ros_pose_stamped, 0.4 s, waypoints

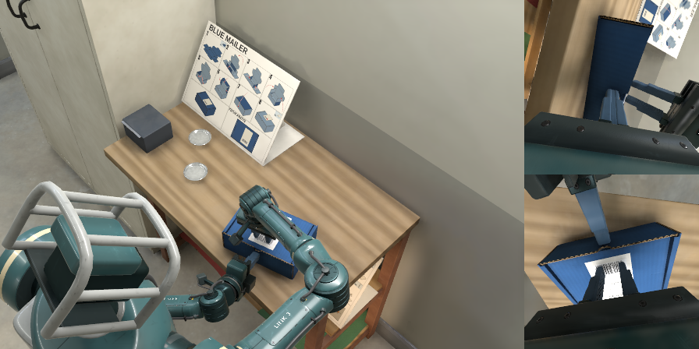R 521 -6 89, 20 4 -98, -13 99 1, 26. L 470 -15 54, 94 13 -31, 30 5 95, 0. Base. Camera -163 -496 1340, 52 38 -76, 58 -81 0
right_pose: {position: {x: 0.5208, y: -0.0065, z: 0.0886}, orientation: {x: -0.065, y: 0.992, z: 0.011, w: 0.104}}
right_gripper: {position: 0.0260}
left_pose: {position: {x: 0.4698, y: -0.0145, z: 0.0542}, orientation: {x: 0.528, y: 0.612, z: 0.441, w: 0.390}}
left_gripper: {position: 0.0000}
base: {forward: 0.0000, left: 0.0000, turn_left: 0.000}

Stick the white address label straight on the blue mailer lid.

right_pose: {position: {x: 0.5149, y: -0.0075, z: 0.0897}, orientation: {x: -0.064, y: 0.994, z: 0.011, w: 0.093}}
left_pose: {position: {x: 0.4661, y: -0.0130, z: 0.0561}, orientation: {x: 0.528, y: 0.612, z: 0.441, w: 0.390}}
base: {forward: 0.0001, left: 0.0000, turn_left: 0.000}
